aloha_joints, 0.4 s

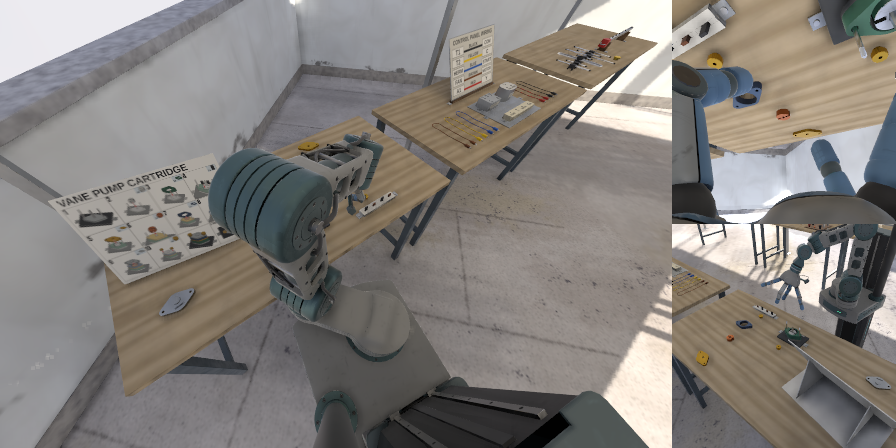R joints -47 103 -10 133 -23 32 -67, 459 -92 182, 48 -11 -87, 79 49 37, 81, tips 0 -48 158, 124 0 138, 0 52 158, -124 0 138. Torso joints 577. Base. Camera 5 134 717, 51 -23 -83, -41 -91 0
[-0.827, 1.799, -0.171, 2.320, -0.405, 0.562, -1.168, 0.51, 0.000, -0.048, 0.158, 0.124, 0.000, 0.138, 0.000, 0.052, 0.158, -0.124, 0.000, 0.138, 0.577, 0.000, 0.000, 0.000]

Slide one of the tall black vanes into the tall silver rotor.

[-0.678, 1.654, 0.099, 2.221, -0.193, 0.518, -1.121, 0.27, 0.000, -0.027, 0.157, 0.124, 0.000, 0.138, 0.000, 0.032, 0.158, -0.124, 0.000, 0.138, 0.577, 0.000, 0.000, 0.000]
